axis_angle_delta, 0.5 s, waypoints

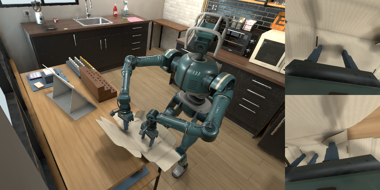R 547 -69 48, 7 22 -97, 4 -98 -22, 0. L 485 70 16, 10 0 -99, -1 -100 0, 66. Base. Camera 970 540 875, -53 -60 -60, -78 62 7

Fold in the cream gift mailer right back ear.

right position: 1.0 0.7 -1.1; rotation: -0.90 0.19 -0.39 0.6
left position: -0.2 0.2 -0.8; rotation: 0.78 0.56 -0.28 0.9; gripper: 6.6
base: 0.0 0.0 0.0
